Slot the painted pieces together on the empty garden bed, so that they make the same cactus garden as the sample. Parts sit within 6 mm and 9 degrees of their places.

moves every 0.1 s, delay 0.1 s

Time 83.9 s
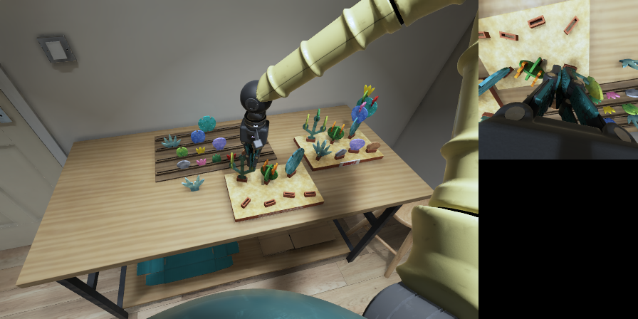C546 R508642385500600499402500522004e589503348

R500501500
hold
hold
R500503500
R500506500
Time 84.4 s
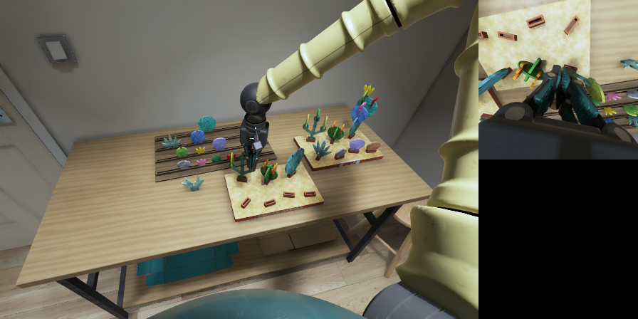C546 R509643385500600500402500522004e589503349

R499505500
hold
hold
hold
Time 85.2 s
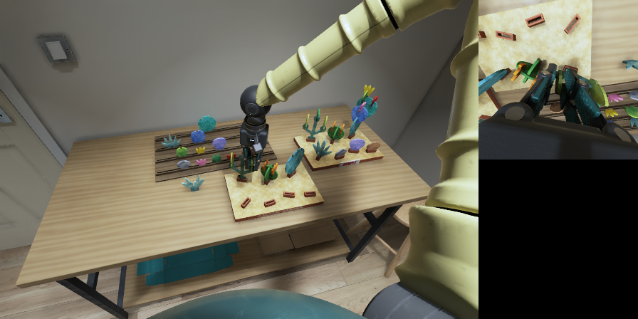C546 R509644385500600500402500522018e588504349

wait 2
R499496499
R499489499
R500475500
R499464501
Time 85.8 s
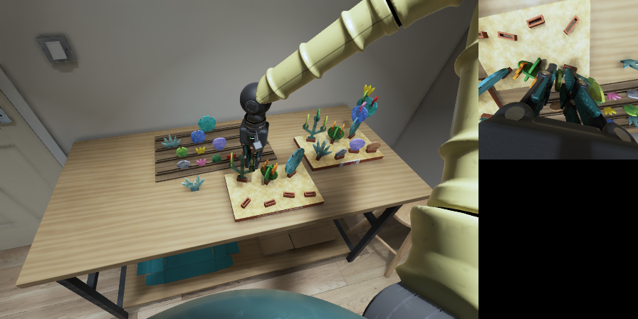C546 R509639385500600500402500522018e590501346

R492469505500504500500e503491491
R483482511500508500506
R474492518500513500500
R470497522500518500510
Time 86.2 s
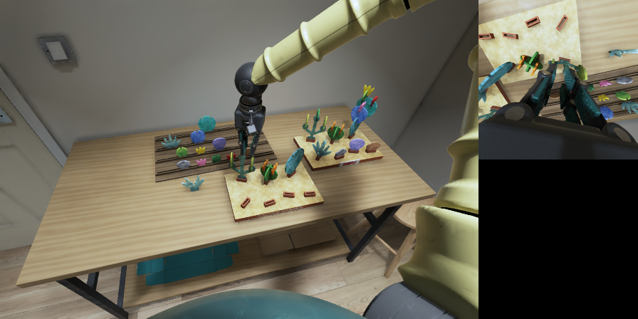C546 R502629390500600500406500533024e586498345

R469499522500520500500
R471500520500519500500
R474503519500519500500
R476504518501518500500
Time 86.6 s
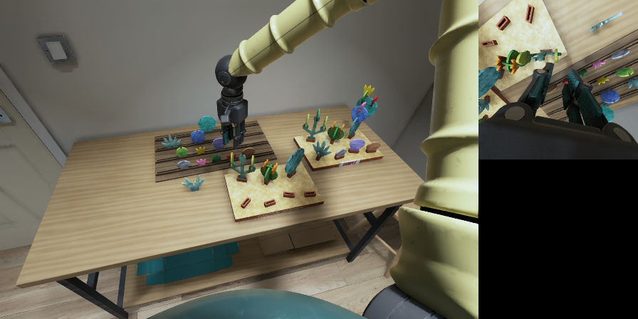C546 R488630400500600499422501562028e570497350

R477506516501518501500e472505509
R477509516501518501503
R479513516500518500503
R480517514500518500503
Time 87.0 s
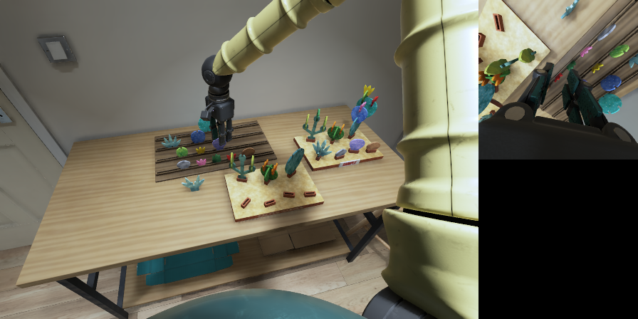C546 R478635407500600499442501581031e557500354

R482521512501517500500
R485524511501517501500
R489528508501517501500
R493530506501515500500
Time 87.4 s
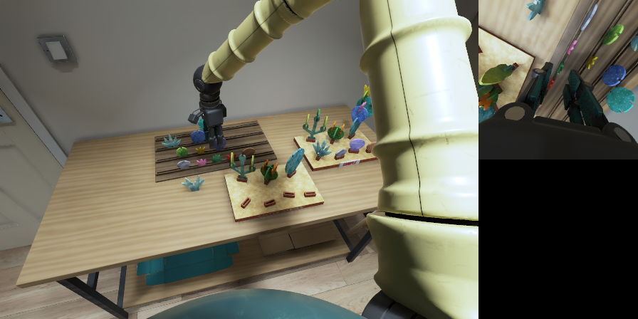C546 R473645411500600500462500593031e544505358

R495526503500512500500
R497520501500508500500
R500513500501504500500
R500506500
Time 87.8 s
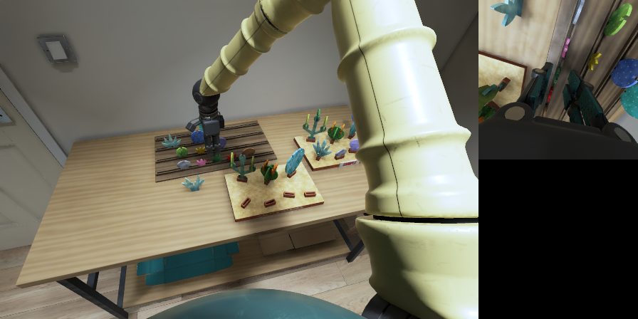C546 R472654412500600500475500597031e537510361

R500502499
hold
hold
hold
hold
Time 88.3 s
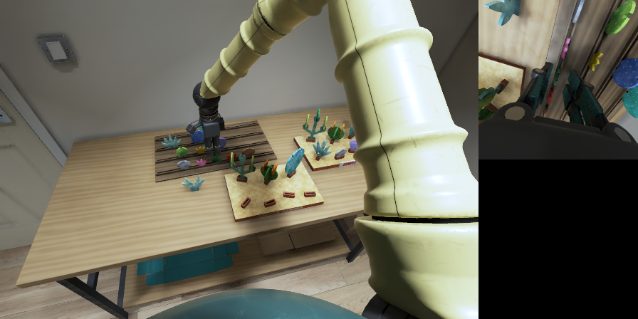C546 R472655412500600500475500597031e537510361

R504506501
R508514502
R507521502e504514509
R503523501e500516509
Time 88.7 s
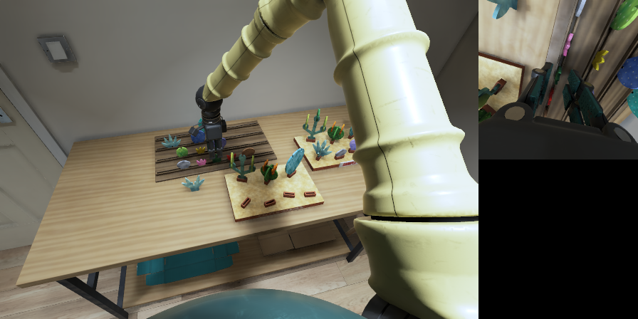C546 R474661413500600500475500597031e538513363

R501519500e496512506
R499511499e496507503
R499504499e498502501
Re499500500
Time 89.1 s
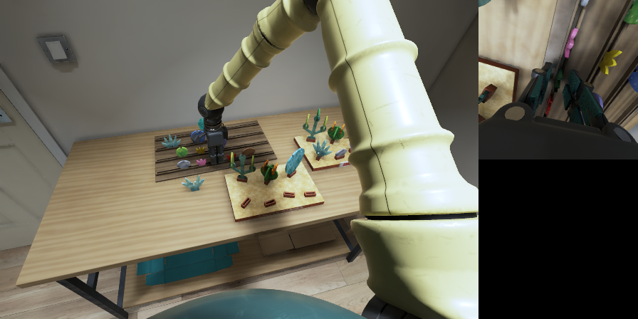C546 R474666413500600500475500597031e537517365

hold
R500500500500500500469
hold
hold
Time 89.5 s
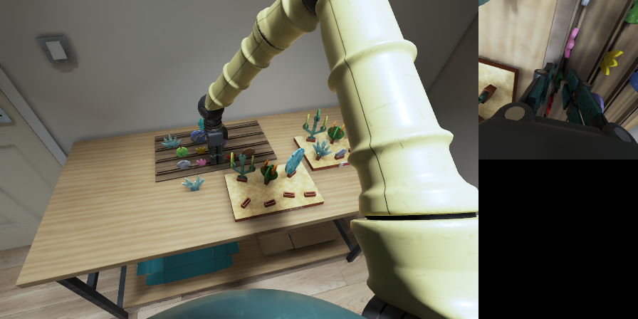C546 R474666413500600500475500597005e537517365

hold
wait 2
R500496500
R500492499
R501486498500499500500
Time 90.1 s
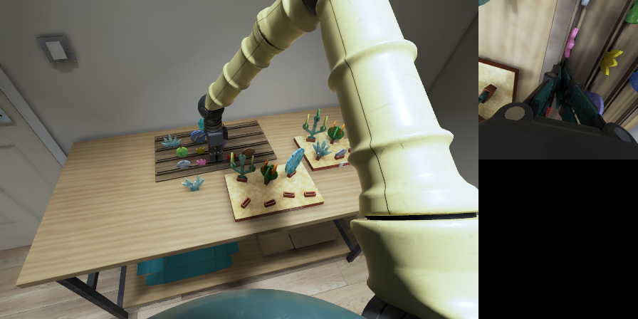C546 R474665413500600500475500597004e537516364

R502479497500497500500
R505471493499493500500
R509466488499488500500
R511464484500484500500
